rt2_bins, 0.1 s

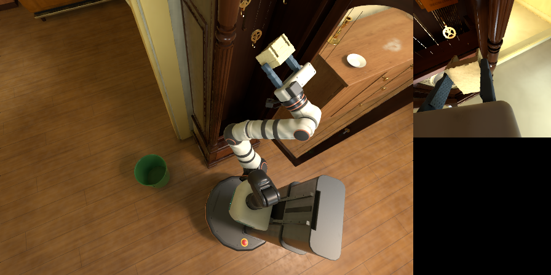R 194 -317 1217, 84 -29 46, 42 88 -21, 61. Camera 222 130 1630, 13 -38 -92, -94 -35 1

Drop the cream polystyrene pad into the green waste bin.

0 135 145 129 117 125 139 183
